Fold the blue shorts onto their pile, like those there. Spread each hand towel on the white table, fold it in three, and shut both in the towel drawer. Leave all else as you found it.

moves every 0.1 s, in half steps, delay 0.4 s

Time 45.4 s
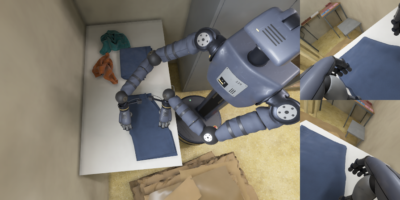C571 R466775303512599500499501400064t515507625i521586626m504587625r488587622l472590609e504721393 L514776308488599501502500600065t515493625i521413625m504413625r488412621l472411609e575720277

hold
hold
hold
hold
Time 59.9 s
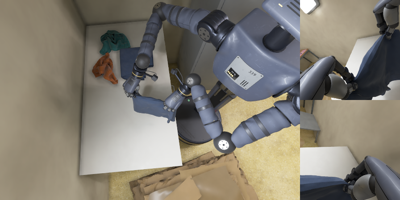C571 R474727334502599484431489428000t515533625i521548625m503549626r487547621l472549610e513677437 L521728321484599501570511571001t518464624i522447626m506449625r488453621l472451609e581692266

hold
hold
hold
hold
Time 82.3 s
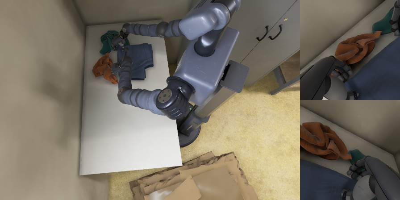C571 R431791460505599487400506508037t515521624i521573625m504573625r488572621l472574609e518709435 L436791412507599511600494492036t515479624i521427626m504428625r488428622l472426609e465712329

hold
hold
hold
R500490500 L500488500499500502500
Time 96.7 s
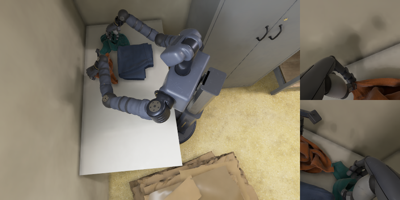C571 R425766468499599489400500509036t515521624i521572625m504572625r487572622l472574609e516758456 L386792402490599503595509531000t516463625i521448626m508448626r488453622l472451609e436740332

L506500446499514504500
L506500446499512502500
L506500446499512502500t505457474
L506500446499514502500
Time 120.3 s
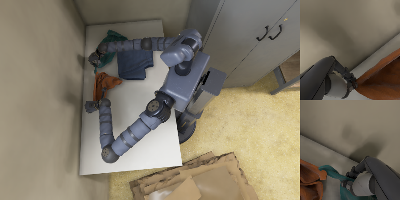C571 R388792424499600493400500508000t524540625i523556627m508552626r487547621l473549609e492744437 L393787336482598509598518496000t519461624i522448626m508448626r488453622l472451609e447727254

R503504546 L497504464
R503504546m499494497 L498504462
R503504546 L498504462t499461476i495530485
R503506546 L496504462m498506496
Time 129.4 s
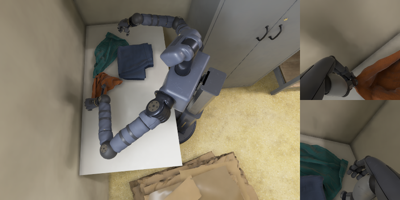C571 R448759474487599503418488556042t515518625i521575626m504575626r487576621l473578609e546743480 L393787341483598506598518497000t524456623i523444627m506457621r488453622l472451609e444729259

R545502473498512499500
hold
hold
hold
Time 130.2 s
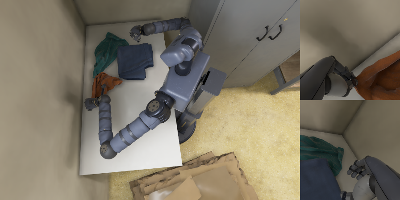C571 R468760462486599506430486570042t515518625i521575626m504575626r487576621l473578609e557745481 L393787341483598506598518497000t524456623i523444627m506457621r488453622l472451609e444729259

B500500534
R499498497 L500500496 B500500550
R498498495 B500500561
L500500494 B500500567
L501500496500498500500 B500500567
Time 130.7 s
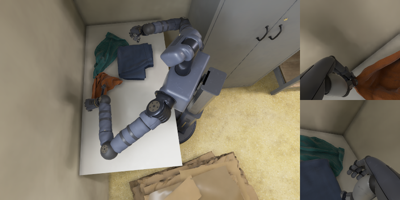C571 R466760461486599505429486569042t515518625i521575626m504575626r487576621l473578609e555745481 L393787338482598505598518499000t524456623i523444627m506457621r488453622l472451609e445729257

B500500561
B500500550
L499500502 B500500534
R501500503 L499500504 B500500517
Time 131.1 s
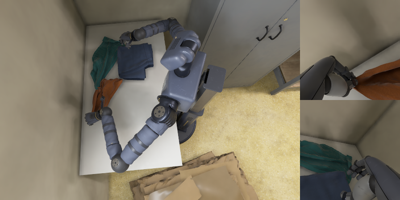C571 R448759444485599503418486556042t515518625i521575626m504575626r487576621l473578609e532745480 L397787311482598502597518516000t524456623i523444627m506457621r488453622l472451609e463729240

hold
R502500505 L499498504
hold
hold
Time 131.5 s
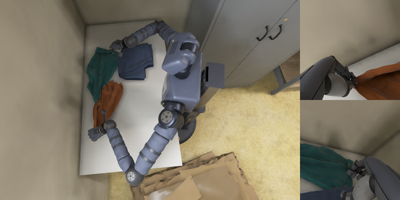C571 R435759427485599501411486543042t515518625i521575626m504575626r487576621l473578609e512745475 L404787288482598500593518531000t523456623i523444627m506457621r488453622l472451609e480729228

hold
hold
B500500502
B500500512
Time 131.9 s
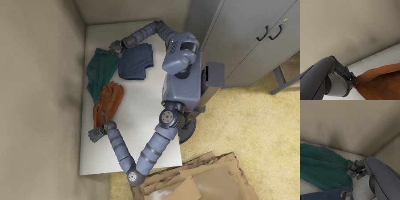C571 R434759427485599501410486542042t515518625i521575626m504575626r487576621l473578609e511745475 L405787287482598499593518532000t523456623i523444627m506457621r488453622l472451609e481729228

B500500528
L501500496 B500500545
R498498495 L500500494 B500500558
L502500494 B500500565
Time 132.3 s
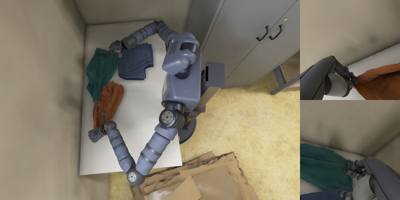C571 R434759427485599501410486542042t515518625i521575626m504575626r487576621l473578609e511745475 L405787287482598499593518532000t523456623i523444627m506457621r488453622l472451609e481729228

L501500496 B500500568
R503500499 B500500565
B500500558
B500500545
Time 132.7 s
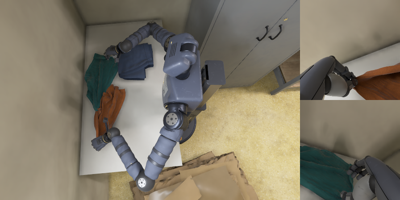C571 R425759413485599499406486531042t515518625i521575626m504575626r487576621l473578609e496745470 L413787270482598497589518543000t523456623i523444627m506457621r488453622l472451609e495729221

R499500502 L499500502 B500500530
R500500504 B500500513
R500500506 L498498506
hold
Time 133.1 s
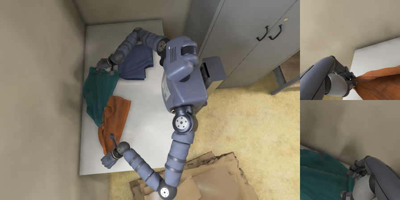C571 R416759387486599496402486512042t515518625i521575626m504575626r487576621l473578609e474745457 L431787245483598494579518559000t523456623i523444627m506457621r488453622l472451609e521729213

hold
hold
hold
R467520491501496498500
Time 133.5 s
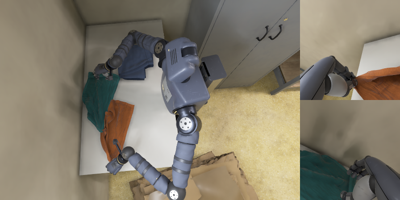C571 R414759380486599495401486507042t515518625i521575626m504575626r487576621l473578609e468745453 L437787239483598493575518563000t523456623i523444627m506457621r488453622l472451609e529729211

R436542483500492496500
R425552479500492494500
R429552478500492494500
R435548479500492496500
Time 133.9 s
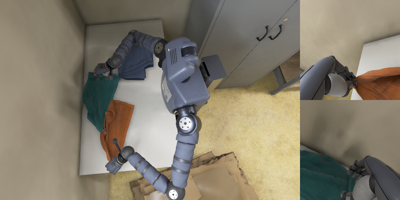C571 R414759380486599495401486507042t515518625i521575626m504575626r487576621l473578609e468745453 L436787239483598493575518563000t523456623i523444627m506457621r488453622l472451609e528729211

R441548481500490496500
R447548481500490496500
R454548482500492496500
R458550481500494496500
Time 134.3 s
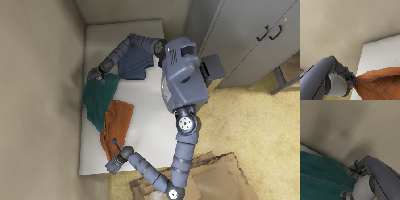C571 R399769376491599495400491501042t515518625i521575626m504575626r487576621l473578609e465748447 L436787239483598493575518563000t523456623i523444627m506457621r488453622l472451609e528729211

R462550481501494496500
R467550480501494496500
R472548483499496497500
R482544486499496497500e494506483
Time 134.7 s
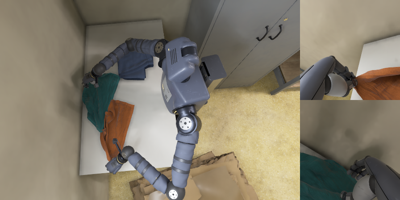C571 R388780372495600495400495494042t515518625i521575626m504575626r487576621l473578609e462751440 L436787239483598493575518563000t523456623i523444627m506457621r488453622l472451609e528729211

R490538492501496498500
R495532496501498498500
R500532500
R501528503
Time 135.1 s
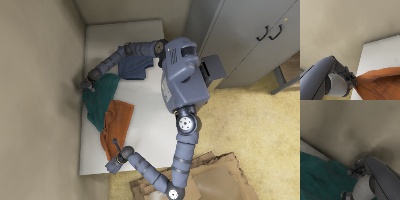C571 R381790368499600495400499490042t515518625i521575626m504575626r487576621l473578609e459754433 L436787239483598493575518563000t523456623i523444627m506457621r488453622l472451609e528729211

R502524501
R500520500
R500518500
R500510500
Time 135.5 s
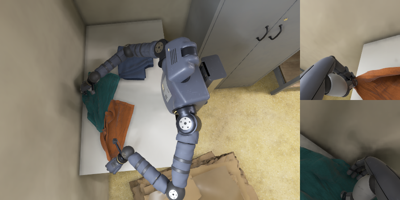C571 R379798367501600495401500489042t515518625i521575626m504575626r487576621l473578609e459755431 L436787239483598493575518563000t523456623i523444627m506457621r488453622l472451609e528729211

Rt500501500m500501500
hold
Ri500501500m499502500
Rt500505500i500496500m499497501r500496500l500495500
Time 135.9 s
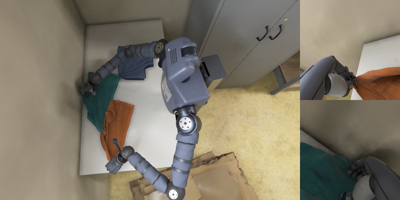C571 R379802367500600495401500489042t515518625i521575625m504574625r487576621l473578609e460757431 L436787239483598493575518563000t523456623i523444627m506457621r488453622l472451609e528729211

Rt500506500i500495500m500496501r500495500l500494500
hold
Rt500506500i500495500m500495500r500495500l500495500
Rt500505500i500495500m500495500r500496500l500495500
Rt500505500i500495500m500495500r500496500l500495500
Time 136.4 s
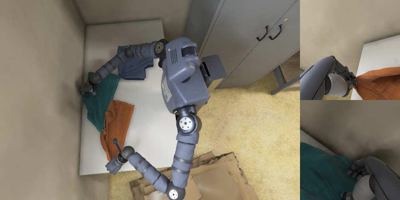C571 R379802367500600495401500489039t515519625i521573625m504573625r487574621l473576609e460757430 L437787239483598493575518563000t523456623i523444627m506457621r488453622l472451609e528729211

Rt500506500i500495500m500495500r500495500l500495500
Rt500506500i500495500m500495500l500495500
Rt500506499i500494500m500495500r500496500l500495500
Rt500507499i500494500m500495500r500495500l500495500
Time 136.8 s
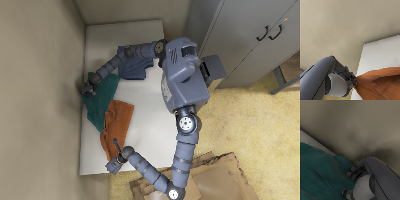C571 R379802367500600495401500489028t515524625i521567626m504567625r487568621l473569609e460757430 L437787239483598493575518563000t523456623i523444627m506457621r488453622l472451609e528729211

Rt500506499i500494499m500495500l500495500
Rt500505500i500494500m500496500r500495500l500495500
Rt500505500i500494500m500496500r500495500l500495500
Rt500505500i500494500m500496501r500495500l500495500
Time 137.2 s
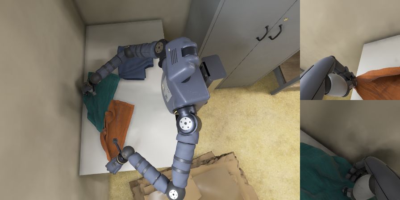C571 R379802367500600495401500489017t515530625i521561626m504562625r487563621l473563609e460757430 L437787239483598493575518563000t523456623i523444627m506457621r488453622l472451609e528729211

Rt500507499i500492499m500496500r500495500l500495500
Rt500503499i500491498m500495500r500495500l500495500
Rm500494500r500495500l500495500
Ri500496499r500495500l500496500
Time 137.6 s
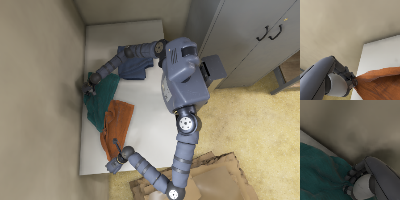C571 R379802367500600495401500489009t515532625i521556626m504557625r487557621l473557609e460757430 L437787239483598493575518563000t523456623i523444627m506457621r488453622l472451609e528729211

Rm500494500r500495500
Rt500513496i499492497m500497498
Rt502530489i498483493m501493496
Rt505544478i497476488m501490493
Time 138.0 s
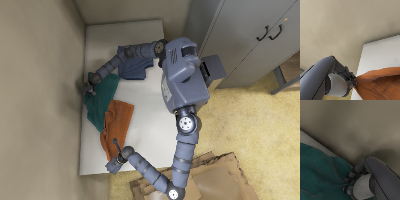C571 R379802367500600495401500489006t516531625i522552626m504552626r487551622l472551609e460757430 L436787239483598493575518563000t523456623i523444627m506457621r488453622l472451609e528729211

Rt506546474i498473486m501488493
hold
Rt506545475
hold
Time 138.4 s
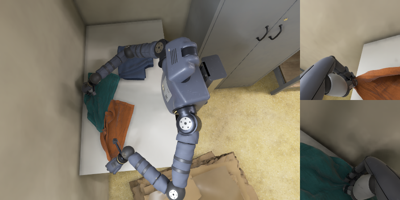C571 R379802367500600495401500489003t515533625i519552626m504550625r487547622l473549609e460757430 L436787239483598493575518563000t523456623i523444627m506457621r488453622l472451609e528729211

hold
hold
hold
hold
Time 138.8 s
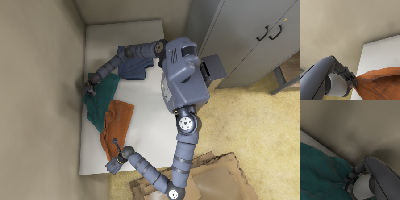C571 R379802367500600495401500489001t516535625i521552626m508551625r487547622l473549609e460757430 L436787239483598493575518563000t523456623i523444627m506457621r488453622l472451609e528729211

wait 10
R506498500499500502500 L499494497500510500500
R510486502 L500488494500520500500
R512476503499500504500i497472485m497487493 L503484493500526500500
R514470503500500506500 L505484493500526500500
R516470504 L504482495500526500500
R514468503499500504500m502487493 L502482494500524500500
R514468503499500504500t506543475i496471485 L501480496500524500500
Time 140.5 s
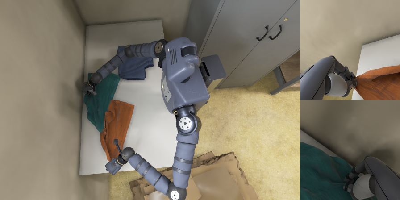C571 R380801367499600495401499489001t516535625i521552626m508551625r487547622l473549609e461757432 L436786239483598494580518558000t523456623i523444627m506457621r488453622l472451609e531728210

R516468504500500504500m503487493 L501480496502522501500
R518466503500500504500 L503480499501516503500
R520466504500498506500t505543475 L504480500
R521464506500498506500 L504478500499502502500
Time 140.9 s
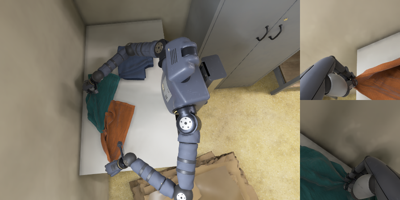C571 R383794368496600494401495489000t516537624i521552626m502550625r487547622l473549609e462756435 L437782238482598497589517541000t523456623i523444627m506457621r488453622l472451609e537724209

R521464506499498504500m503487493 L502476501499502502500
R522462504499498504500t506543475e504482523 L502476501499502502500
R525460503500498506500 L504476500499502502500
R526458506500498506500 L504476500499502502500
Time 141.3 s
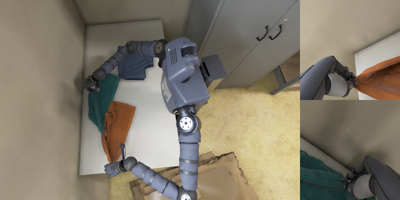C571 R387787368492599494401491488000t516537624i522552626m502550625r487547622l473549609e463755439 L437778237481598500593518531000t523456623i523444627m506457621r488453622l472451609e541721208

R528460507499498504500m502486492 L504474500499502502500
R528458507500498504500 L504472501499504502500
R528456505500498506500 L504472501499504502500
R530454505500498506500 L504470500499502504500
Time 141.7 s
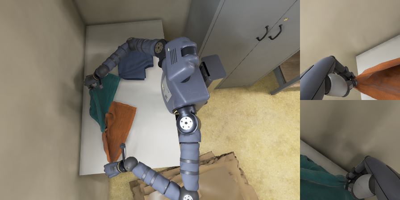C571 R391779370487599493402487487000t516538624i522552626m503550626r487547622l473549609e464751443 L438773237480598499594520529000t523456623i523444627m506457621r488453622l472451609e542719207

R532454506498498506500 L506470500
R531452508498498506500 L506468502499502502500
R534452507500498504500 L504468500499504502500
R534450507500498504500 L504468500
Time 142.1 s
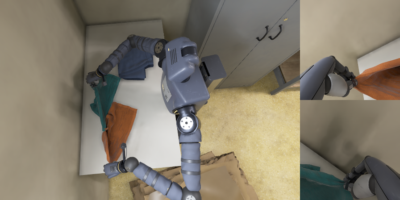C571 R397770371483598493403482486000t516538624i522552626m504551626r487547622l473549609e466749447 L439767238478598499594521527000t523456623i523444627m506457621r488453622l472451609e544717207

R532454506499498504500 L506470500499502502500
R519470506 L504480501
R508488501
hold
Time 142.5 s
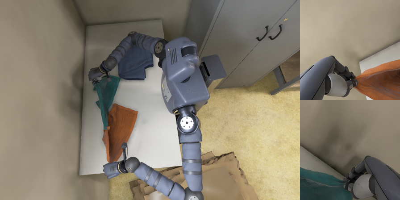C571 R404760372479597491404478484000t516538624i522552626m505551626r487547622l473549609e467746451 L440760238476597499594523525000t523456623i523444627m506457621r488453622l472451609e546715207

hold
hold
hold
hold
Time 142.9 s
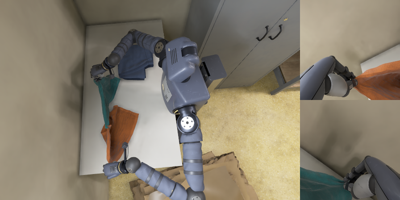C571 R409753373477597491404476484000t516538624i522552626m505551626r487547622l473549609e467743453 L440756238476597499594524524000t523456623i523444627m506457621r488453622l472451609e547714207

L502500501
hold
hold
hold
